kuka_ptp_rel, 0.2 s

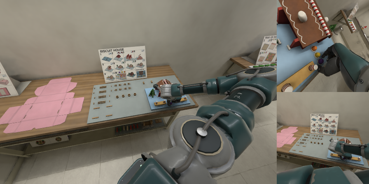R joints 78 103 -115 123 41 -85 125, 232 -512 42, -14 1 -99, -5 -100 0, 18, tips 15 24 124, 15 72 125, 6 43 73, -10 40 65, -21 39 58. Torso joints 708. Base. Head -43 49. Camera 108 -59 627, 48 -45 -75, -68 -73 0

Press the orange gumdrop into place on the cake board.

GRIP(17.5)
SET_thumb({thumb_x -0.8, thumb_y -1.2, thumb_z -0.5})
SET_index({index_x 0.1, index_y 1.1, index_z 0.2})
SET_little({little_x -0.1, little_y -0.1, little_z 1.3})
